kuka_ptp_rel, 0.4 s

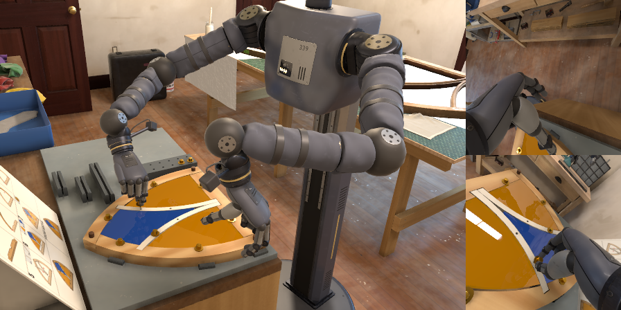R joints 58 34 -71 72 97 -58 -59, 572 -118 79, 1 3 -100, 12 99 3, 1, tips 15 35 124, 16 57 125, 7 45 63, -10 43 56, -22 41 51. L joints 67 38 -61 78 62 -115 154, 585 290 200, 18 -29 -94, 49 -80 34, 84, tips 3 26 115, 21 -73 126, 2 -74 126, -10 -40 67, -22 -39 60. Torso joints 829. Base. Camera 1041 787 761, -59 -66 -47, -76 65 3

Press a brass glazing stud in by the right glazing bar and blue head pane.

R: PTP_REL {A1 -0.80, A2 -0.57, A3 0.07, A4 -1.18, A5 -0.07, A6 0.50, A7 -1.11}
R: GRIP(0.1)
L: PTP_REL {A1 0.00, A2 0.01, A3 0.00, A4 0.05, A5 0.01, A6 -0.02, A7 0.04}
L: GRIP(83.4)
